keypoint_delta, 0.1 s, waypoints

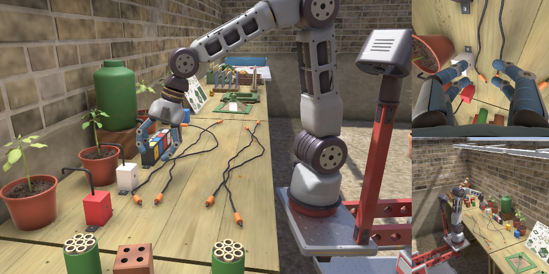R -141 304 763, -33 94 -9, 94 31 -12, 43, tips 19 -29 146, 18 30 146, -18 30 146, -18 -30 146. Base. Camera 409, 0 33 95, 100 1 0

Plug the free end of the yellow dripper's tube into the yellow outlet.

R492506456496497487504503504t500500500i500500500m500500500r500500500 B500500500
